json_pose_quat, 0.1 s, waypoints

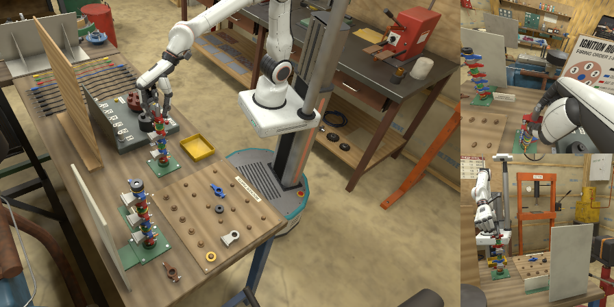R 636 183 262, 0 38 -92, 100 1 0, 13, tips 22 42 177, 22 87 178, 10 64 89, -14 61 79, -31 59 72. Base. Camera 755 1105 983, -30 -64 -71, -93 35 8
{"arm": {"position": [0.636, 0.183, 0.262], "rotation": [0.140, -0.692, -0.695, -0.137], "gripper": 0.013, "thumb": [0.022, 0.042, 0.177], "index": [0.022, 0.087, 0.178], "middle": [0.010, 0.064, 0.089], "ring": [-0.014, 0.061, 0.079], "little": [-0.031, 0.059, 0.072]}, "base": [0.000, 0.000, 0.000]}

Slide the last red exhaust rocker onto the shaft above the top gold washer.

{"arm": {"position": [0.637, 0.182, 0.260], "rotation": [0.139, -0.692, -0.694, -0.137], "gripper": 0.000, "thumb": [0.023, 0.055, 0.173], "index": [0.023, 0.076, 0.175], "ring": [-0.014, 0.060, 0.079]}, "base": [0.000, -0.001, 0.000]}
